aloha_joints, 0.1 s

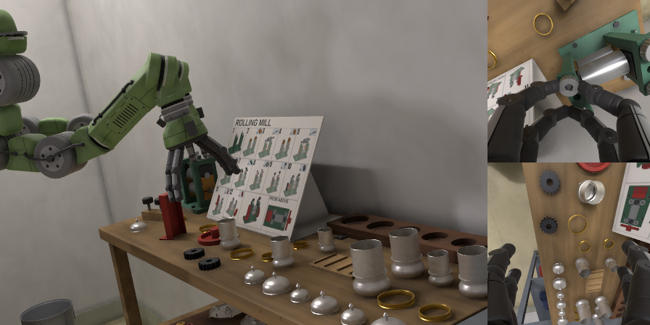R joints 45 -25 91 58 121 147 75, 381 -500 183, 14 -15 -98, 99 1 14, 126, tips 18 -74 147, 18 74 147, -18 74 147, -18 -74 147. L joints -24 31 38 50 62 -150 -32, 599 -38 173, 9 -5 -99, 46 89 0, 16, tips 18 16 146, 18 -16 146, -18 -4 145, -18 5 145. Torso joints 709. Base. Camera -193 -1706 430, 48 86 -16, 84 -51 -17
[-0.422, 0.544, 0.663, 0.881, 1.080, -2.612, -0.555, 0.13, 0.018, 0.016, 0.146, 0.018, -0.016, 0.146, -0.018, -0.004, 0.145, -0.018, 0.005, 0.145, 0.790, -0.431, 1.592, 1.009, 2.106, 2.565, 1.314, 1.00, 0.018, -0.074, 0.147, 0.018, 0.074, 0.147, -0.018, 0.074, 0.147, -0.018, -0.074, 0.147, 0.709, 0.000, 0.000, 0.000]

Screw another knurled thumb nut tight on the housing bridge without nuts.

[-0.414, 0.571, 0.613, 0.912, 1.186, -2.674, -0.966, 0.01, 0.018, -0.018, 0.125, 0.019, 0.030, 0.114, -0.018, 0.038, 0.109, -0.018, -0.036, 0.110, 0.791, -0.433, 1.593, 1.010, 2.106, 2.565, 1.313, 1.00, 0.018, -0.074, 0.147, 0.018, 0.074, 0.147, -0.018, 0.074, 0.147, -0.018, -0.074, 0.147, 0.709, 0.000, 0.000, 0.000]
